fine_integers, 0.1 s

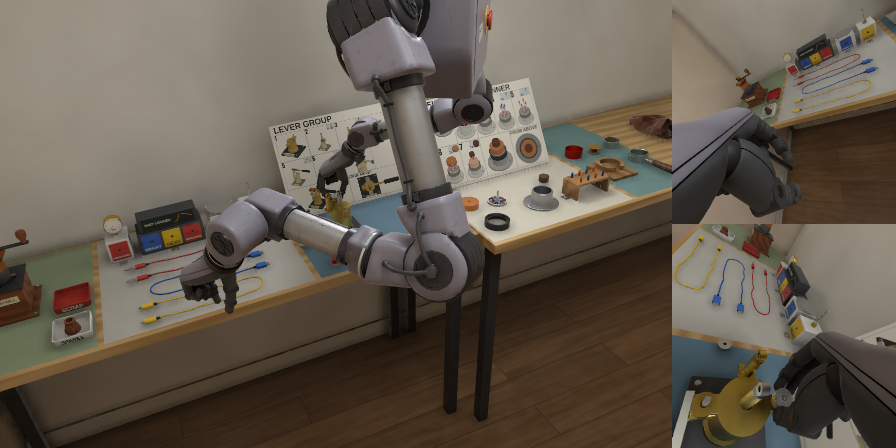R 348 -384 887, -1 1 -100, 99 17 -1, 16, tips 9 30 124, 22 60 124, 5 63 125, -11 40 59, -27 38 54. L 330 300 1030, 0 0 -100, -94 34 0, 14, tips 15 -26 124, 22 -66 126, 5 -44 74, -11 -40 66, -27 -38 59. Base. Camera -176 995 1669, 31 -80 -51, -95 -31 -8
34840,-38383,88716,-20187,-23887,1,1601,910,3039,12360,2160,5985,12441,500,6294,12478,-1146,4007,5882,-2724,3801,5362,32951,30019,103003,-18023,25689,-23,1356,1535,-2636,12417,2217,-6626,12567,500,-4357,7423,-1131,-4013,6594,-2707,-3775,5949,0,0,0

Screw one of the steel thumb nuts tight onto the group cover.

35142,-38584,88705,-24232,-19960,28,260,1114,3380,12310,2161,5936,12439,500,6050,12428,-1145,4008,6005,-2723,3696,5418,33020,29959,103019,-18021,25685,-41,1374,1526,-2618,12419,2189,-6649,12537,500,-4357,7347,-1124,-4013,6517,-2714,-3706,5928,0,-15,-4
